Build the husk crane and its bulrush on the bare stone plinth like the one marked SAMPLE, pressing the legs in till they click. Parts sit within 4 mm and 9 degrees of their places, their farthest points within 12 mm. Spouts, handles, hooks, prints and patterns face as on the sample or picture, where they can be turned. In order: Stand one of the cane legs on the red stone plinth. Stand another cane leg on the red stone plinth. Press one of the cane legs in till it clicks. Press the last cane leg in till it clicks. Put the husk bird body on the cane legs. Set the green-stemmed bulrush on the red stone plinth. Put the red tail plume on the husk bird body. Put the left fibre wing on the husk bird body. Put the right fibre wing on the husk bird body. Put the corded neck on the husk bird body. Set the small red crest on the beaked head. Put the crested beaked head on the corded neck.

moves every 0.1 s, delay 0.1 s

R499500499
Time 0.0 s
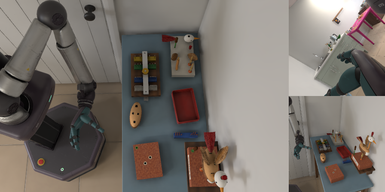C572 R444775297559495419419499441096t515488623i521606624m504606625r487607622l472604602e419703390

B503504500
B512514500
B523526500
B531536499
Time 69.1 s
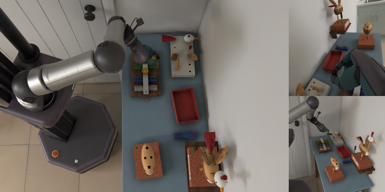C572 R511786386573568506508500400003t515533624i516557626m506545563r490542556l478542551e471694345

R472498434500522500500
R472499433500522500500
R473500433500522500500
R473500433500522500500
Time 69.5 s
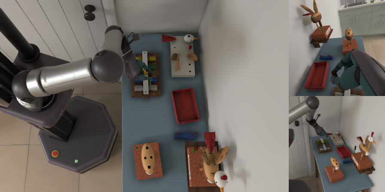C572 R502785364572568489484501401003t515533624i516557626m506545563r490542556l478542551e470691335

R474500433500522500500e492493464
R474499433500522500500e490492462
R475499433500522500500e488492461
R476500433500522500500e486492462
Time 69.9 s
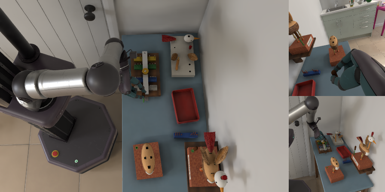C572 R494785342568568472461501408003t515533624i516557626m506545563r490542556l478542551e467688323

R479502433499522500500e486494462
R484504432499523500500e485496462
R489506431500523500500e485499462
R495509432500524500500e486502463
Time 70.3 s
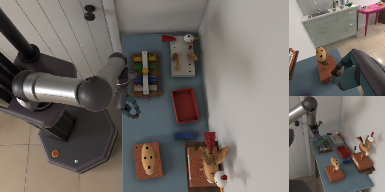C572 R489787320559568456440500420003t515533624i516557626m506545563r490542556l478542551e462687311

R499513436500522500500
R501518444500520500500
R501524458500514500500
R500527472500510500500
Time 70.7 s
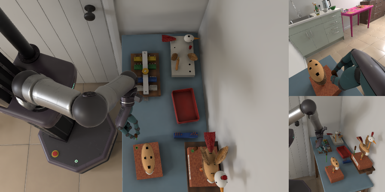C572 R489792301547568444423501436003t515533624i516557626m506545563r490542556l478542551e460690302

R499521484
R499512493
hold
hold
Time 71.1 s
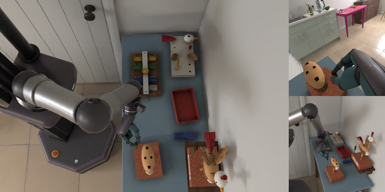C572 R489797296545568442420500439003t515533624i516557626m506545563r490542556l478542551e462694300

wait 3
R499502500501500500500
R499504499502500500500
R498506499
R498507499
